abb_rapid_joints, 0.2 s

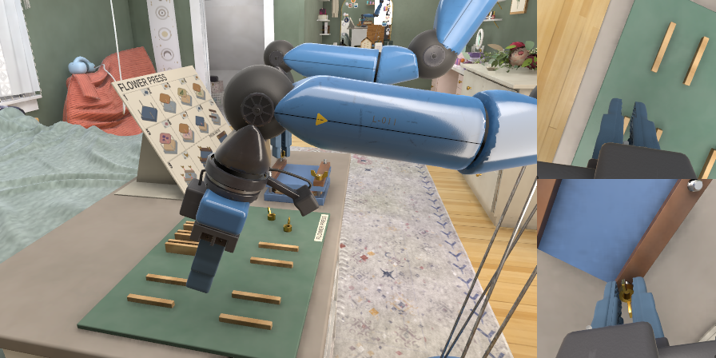R joints 1 20 76 0 -96 -131, 561 -221 81, 0 0 -100, 76 65 0, 15. L joints 12 6 94 0 -79 0, 540 310 84, 34 7 -94, 20 -98 0, 11. Torso joints 752. Base. Camera 354 680 362, 24 -90 -36, -97 -25 -2
T_ROB_R: MoveAbsJ [0.7,20.3,75.7,0.1,-96.0,-131.1], vmax, fine, tool0;
T_ROB_R: g_MoveTo 15.0;
T_ROB_L: MoveAbsJ [11.7,5.6,93.7,0.2,-79.0,-0.1], vmax, fine, tool0;
T_ROB_L: g_MoveTo 11.5;
Set_torso [751.6];
Set_base [0.0,0.0,0.0];

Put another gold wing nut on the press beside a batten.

T_ROB_R: MoveAbsJ [0.7,20.3,75.0,0.1,-95.2,-131.1], vmax, fine, tool0;
T_ROB_R: g_MoveTo 7.7;
Set_base [0.1,-0.1,0.0];
